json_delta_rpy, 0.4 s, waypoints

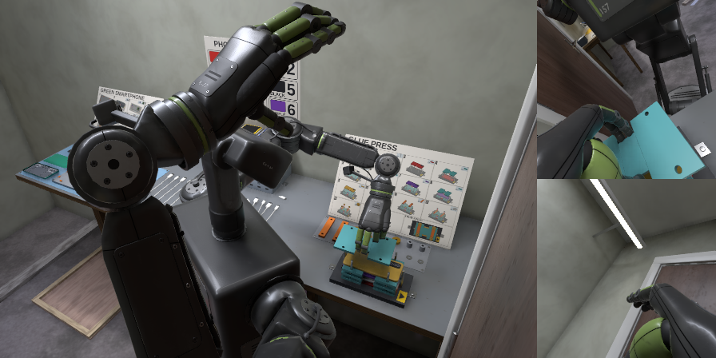R 57 -200 770, 91 15 -39, 39 4 92, 96, tips 15 -12 123, 21 106 124, 4 106 125, -13 107 122, -28 104 102. L 432 43 150, 0 1 -100, 81 58 1, 51, tips 15 -11 124, 24 -77 125, 6 -78 125, -10 -43 56, -22 -42 51. Base. Camera -173 -555 920, 38 74 -55, 87 -49 -4

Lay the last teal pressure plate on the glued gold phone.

{"right": {"position": {"x": 0.1, "y": -0.2, "z": -0.1}, "rotation": {"roll": 0.0, "pitch": 0.0, "yaw": 0.1}, "thumb": {"thumb_x": -0.1, "thumb_y": 0.0, "thumb_z": 0.0}}, "left": {"position": {"x": 14.7, "y": -29.5, "z": -12.4}, "rotation": {"roll": -0.2, "pitch": -0.4, "yaw": -3.8}, "grip": 0.38, "thumb": {"thumb_x": 1.0, "thumb_y": -13.0, "thumb_z": -1.1}, "index": {"index_x": -0.7, "index_y": 7.8, "index_z": -1.0}, "middle": {"middle_x": 0.0, "middle_y": 3.7, "middle_z": -1.2}, "ring": {"ring_x": -0.5, "ring_y": 0.5, "ring_z": 0.6}, "little": {"little_x": 0.4, "little_y": 0.0, "little_z": 0.0}}}
